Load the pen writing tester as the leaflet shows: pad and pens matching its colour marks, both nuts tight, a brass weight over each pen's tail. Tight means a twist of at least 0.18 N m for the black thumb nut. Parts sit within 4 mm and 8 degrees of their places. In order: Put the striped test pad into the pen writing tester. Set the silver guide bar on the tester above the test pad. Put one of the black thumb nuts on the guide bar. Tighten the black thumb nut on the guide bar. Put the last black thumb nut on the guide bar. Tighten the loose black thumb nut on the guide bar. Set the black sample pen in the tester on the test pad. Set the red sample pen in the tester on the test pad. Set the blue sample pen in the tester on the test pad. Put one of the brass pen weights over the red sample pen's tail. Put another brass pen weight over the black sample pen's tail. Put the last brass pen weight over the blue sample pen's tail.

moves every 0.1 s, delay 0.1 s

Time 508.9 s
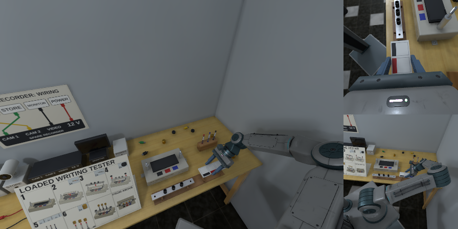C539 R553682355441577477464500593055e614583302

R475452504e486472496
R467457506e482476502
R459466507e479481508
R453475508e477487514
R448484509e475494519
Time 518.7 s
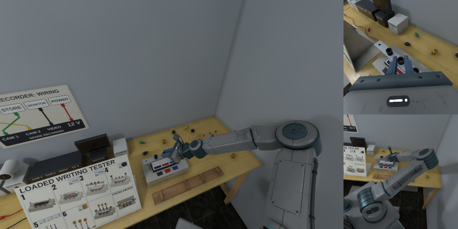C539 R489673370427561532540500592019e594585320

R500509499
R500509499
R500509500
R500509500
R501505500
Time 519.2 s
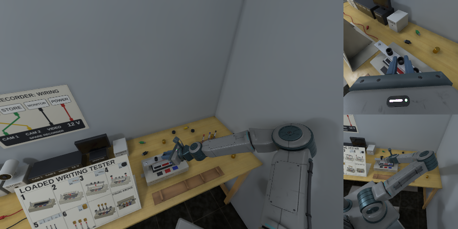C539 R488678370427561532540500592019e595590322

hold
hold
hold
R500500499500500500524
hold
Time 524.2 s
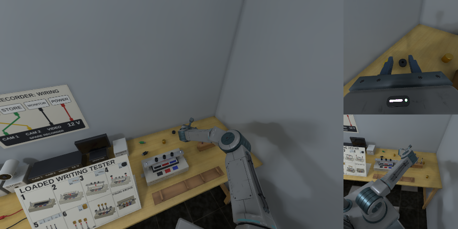C539 R542693445537549579591499458051e561615340

R505519506
R503517504
R502515503
R502514503
R501509501
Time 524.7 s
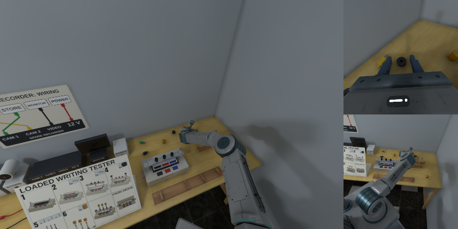C539 R544703448537549578591499458051e559623340

R501502500
hold
hold
R500500500500500500460
R500500500500500500460
R500500500500500500460
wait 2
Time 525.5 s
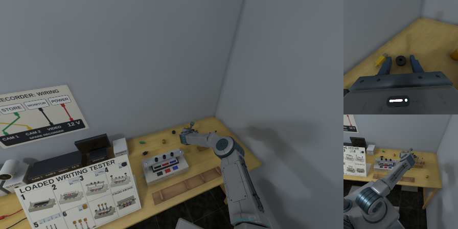C539 R544704448537549579591499458039e559624340

R500500500500500500461
hold
hold
R500497499
R499486499500498500500
R499472500500497500500
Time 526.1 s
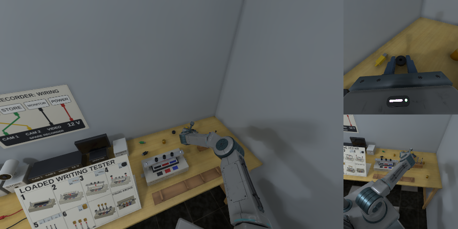C539 R544703448537549579591499458029e560622340

R495459497500494500500
R491452492500490500500
R484451484500488500500
R478455477500488500500
R472462471500488500500
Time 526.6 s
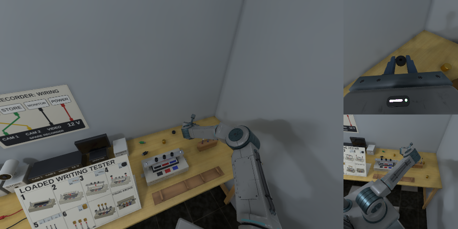C539 R537677442522549584597499475029e569599336

R468469467500489500500
R465476463500490500500
R464482461500490500500
R463487459500491500500
R464491458500492500500
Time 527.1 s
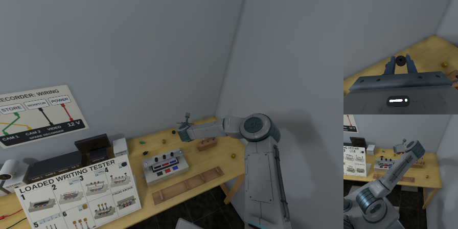C539 R519665422506549587600499494029e572583330

R463494458499493500500
R463497458499493500500
R463499458500494501500
R464500458500495500500
R463501458500495500500
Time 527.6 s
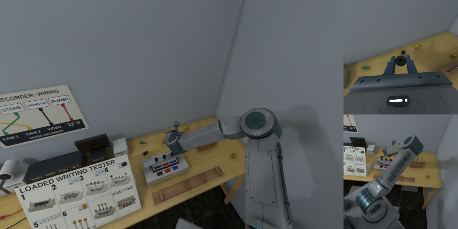C539 R499663399495549587600499506029e566577329

R463502457500495500500
R464502458500495500500
R464502458500494500500
R463503457500493500500
R464505458500492500500
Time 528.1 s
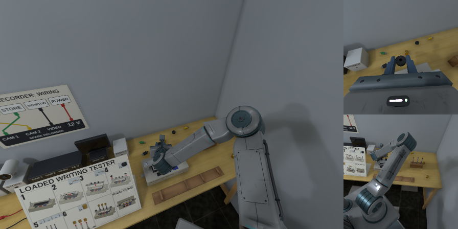C539 R480664378487549586599499516029e553578331

R465507461499490500500
R469510465499488500500
R481514478500490500500
R492516492500494500500
R498510499
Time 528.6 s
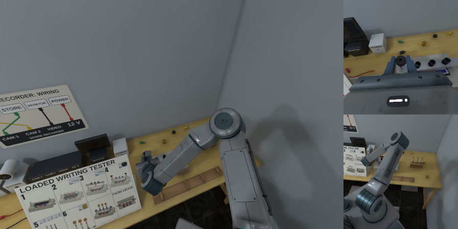C539 R465670362472550582594499533029e544583334

R500503500500499500500
hold
hold
hold
hold
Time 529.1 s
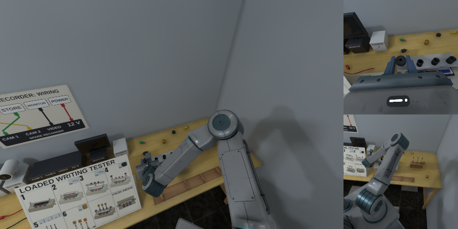C539 R465671362471550582594499534029e544584334

hold
R501500500
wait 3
R500502500
R501504500
R501506500
R500507500
R500508500
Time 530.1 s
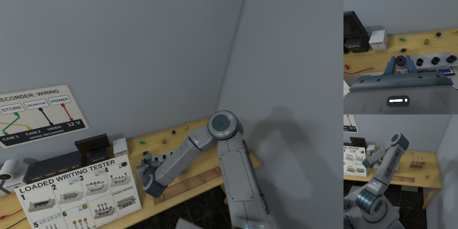C539 R465673362471550582594499534029e544586335

R501509500
hold
R500502500
hold
hold
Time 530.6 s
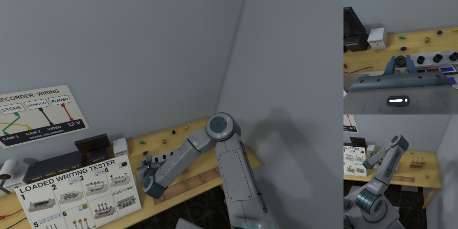C539 R465676362471550582594499534029e543588336

R501500500500500500515
hold
hold
hold
hold
R499500499497499499500
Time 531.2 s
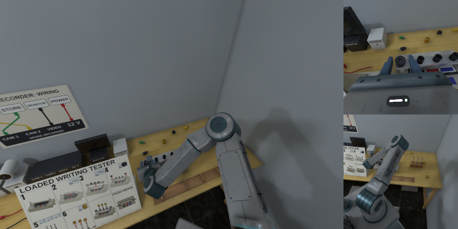C539 R465676362471550581594499534044e544588336

R498500499494497498500
R499499500491495496500
R500499500488493495500
R499500499486492494500
R499500499485492493500
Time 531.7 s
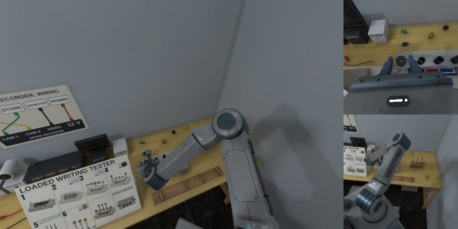C539 R465677362468569565589499545044e548580332

R499500498485492492500
R500500498486491491500
R500500498486491491500
R500500499486492491500
R500500500487492491500
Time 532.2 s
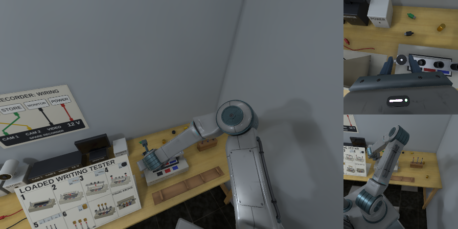C539 R465677361473588540581499558044e545566325

R500501500488492491500
R501501499488492490500
R502502499487492489500
R502502499487492488500
R502502499488492488500
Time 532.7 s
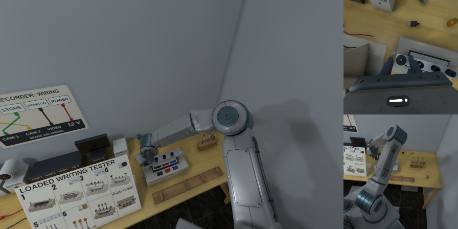C539 R465677361486598517573499569044e543572328

R502502498489492489500
R502502498491493490500
R502502499493495492500
R501501500496497495500
R501500500498498497500
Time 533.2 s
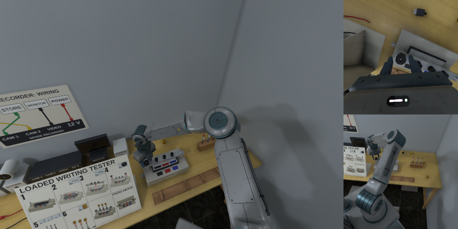C539 R466678360501600500564499577044e539580332

hold
hold
R500500500500500500460
R500500500500500500460
R500500500500500500460
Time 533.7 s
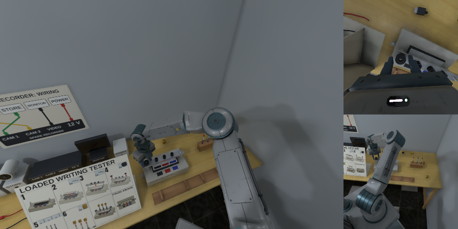C539 R466678360502600499564499577029e538580332

hold
R501500500500504500500
R500501501501521500500
R500501501501540500500
R500501501500549500500
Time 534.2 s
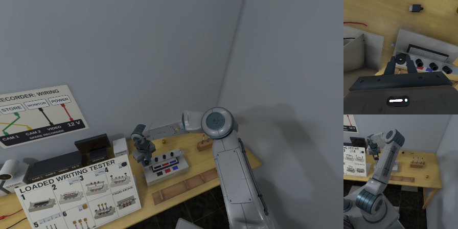C539 R466678360501600500585499553029e536578331

R500501501500550500500
R500501501501550500500
R501501501501550499500
R501501501500550499500
R501502501500550499500
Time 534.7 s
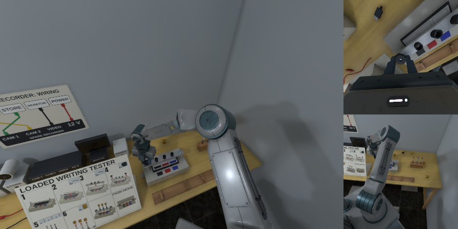C539 R466678360501600500593499462029e531571327

R501502501501550499500
R501502501500550499500
R501502501500550499500
R502502500500549499500
R502502500500549499500
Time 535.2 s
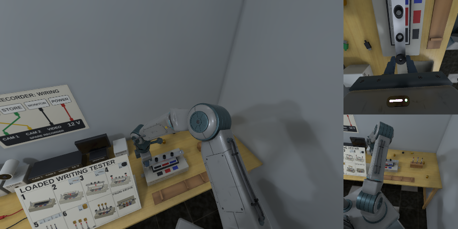C539 R466678361501600500515500401029e523566322

R502502500500548499500
R502502500500537499500
R502502500500524499500
R502502500500512499500
hold
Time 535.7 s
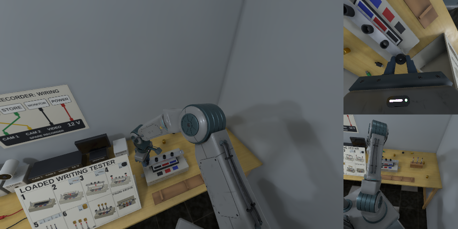C539 R466678361501600500465501406029e518564318

hold
R502502500500499499514
R502502500500499499510
hold
R499500499
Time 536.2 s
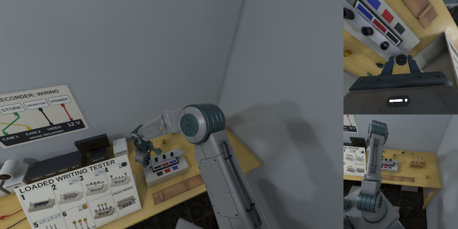C539 R466678361502600500466501406039e518564318

R499499499500496500500
R500499499500477500500
R500499499499457500500
R500500500499448500500
R500500501500447500500
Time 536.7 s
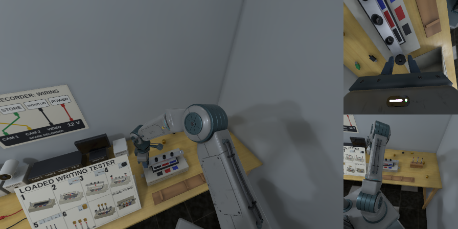C539 R466678360502600500529499404039e523566321

R500500500500447500500
R500500500500446501500
R501500500500446501500
R501500500500447500500
R500500500500447500500
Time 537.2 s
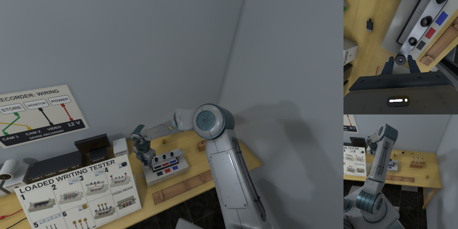C539 R466679360502600500597498474039e531572327

R499500500500446500500
R501500500500446500500
R501499500500447500500
R501500500500447500500
R500500500500446500500
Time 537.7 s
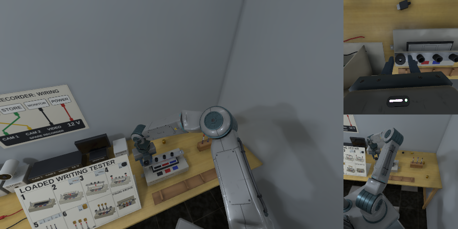C539 R466678360502600500579498561039e537578331

R500500500499446500500
R500500500499447500500
R500500500500447501500
R500500499500450501500
R500500500500469500500
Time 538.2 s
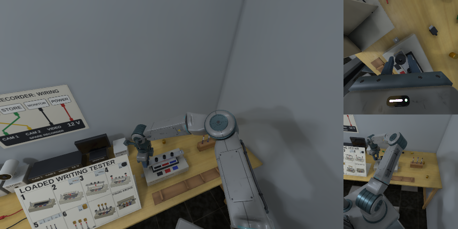C539 R466679360502600500487501599039e542585335

R500500500500489500500
hold
hold
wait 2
R499500499
hold
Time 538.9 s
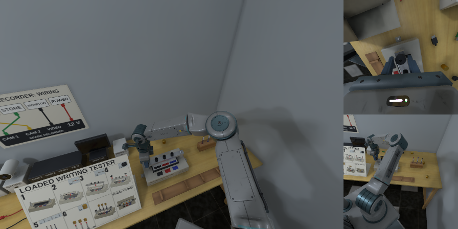C539 R466679360501600500483501598039e542586335

hold
R500500500
hold
hold
R500500500500500500461
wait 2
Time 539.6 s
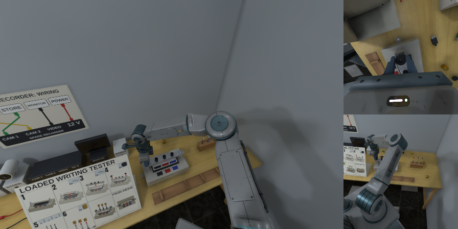C539 R466679360501600500483501598029e542586335

hold
R501500500500512500500
R501501500500532500500
R501501500500547499500
R501501500500551499500
R501501499500551500500
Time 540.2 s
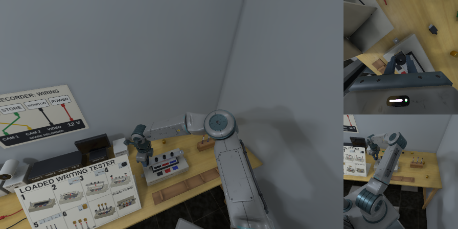C539 R466679360501600500534500594029e539582333

R501501499500552500500e493490495
R501501499500552499500
R501501499500552500500
R500501499500552500500
R500501499499551499500
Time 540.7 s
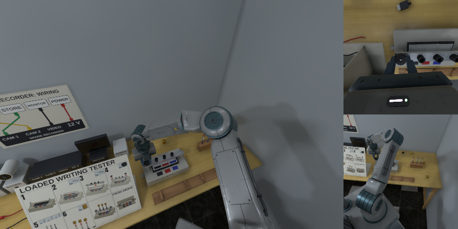C539 R466679360501600500597499524029e534575330

R500501499499551500500
R500501499500552500500
R500501499500552500500
R500501499500551500500
R499501499500551500500
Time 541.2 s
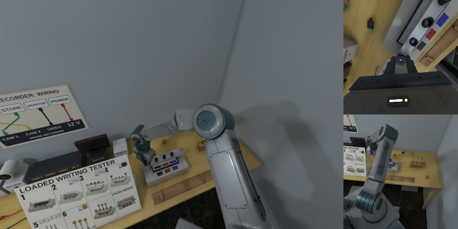C539 R466679360501600500574499433029e527569325

R499501499500552500500
R499501499500552500500
R499501499500551500500
R499501499500544500500
R499501499500531500500
